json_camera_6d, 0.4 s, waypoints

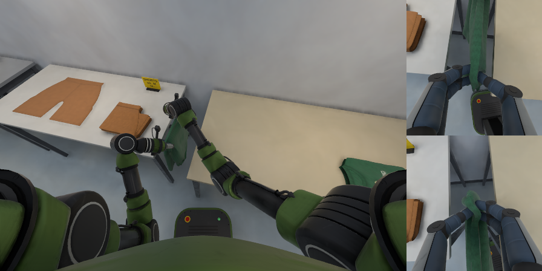R -140 -129 829, 12 1 99, 98 18 -12, 1, tips 0 -9 142, 12 9 145, -12 10 145. L -189 43 721, 12 0 99, 98 18 -12, 2, tips 0 10 142, 12 -10 145, -12 -9 145. Base. Head 0 57. Camera 1661, 0 -54 -84
{"right": {"position": [-0.140, -0.129, 0.829], "rotation": [0.180, -0.984, -0.016, 0.976, 0.180, -0.119], "gripper": 0.001, "thumb": [0.000, -0.009, 0.142], "index": [0.012, 0.009, 0.145], "middle": [-0.012, 0.010, 0.145]}, "left": {"position": [-0.189, 0.043, 0.721], "rotation": [0.182, -0.983, -0.020, 0.976, 0.183, -0.120], "gripper": 0.002, "thumb": [0.000, 0.010, 0.142], "index": [0.012, -0.010, 0.145], "middle": [-0.012, -0.009, 0.145]}, "base": [0.000, 0.000, 0.000], "head": [0.001, 1.002]}

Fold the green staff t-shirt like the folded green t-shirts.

{"right": {"position": [-0.138, -0.103, 0.883], "rotation": [0.205, -0.971, 0.126, 0.977, 0.196, -0.080], "gripper": 0.000, "thumb": [0.000, 0.014, 0.129], "index": [0.012, -0.009, 0.136], "middle": [-0.012, -0.009, 0.136]}, "left": {"position": [-0.186, 0.069, 0.773], "rotation": [0.206, -0.971, 0.124, 0.977, 0.196, -0.084], "gripper": 0.000, "thumb": [0.000, -0.013, 0.129], "index": [0.012, 0.009, 0.136], "middle": [-0.012, 0.009, 0.136]}, "base": [0.000, 0.000, 0.000], "head": [-0.001, 1.003]}
